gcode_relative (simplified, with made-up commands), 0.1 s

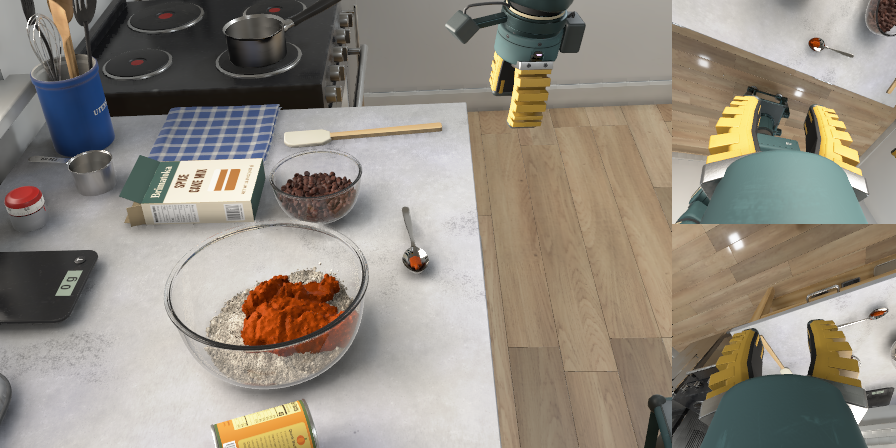R 479 -294 272, -2 0 -100, 19 98 0, 49. L 536 92 334, 15 -8 -99, 19 -97 11, 49. Camera 635 1008 813, 11 -81 -57, -99 -7 -8

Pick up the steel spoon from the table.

T1 G91 G1 X17.7 Y18.5 Z-8.5 A0.6 B0.5 C-7.7 S26.5
T2 G91 G1 X4.4 Y-5.3 Z-8.7 A-4.4 B-4.6 C5.1 S27.0
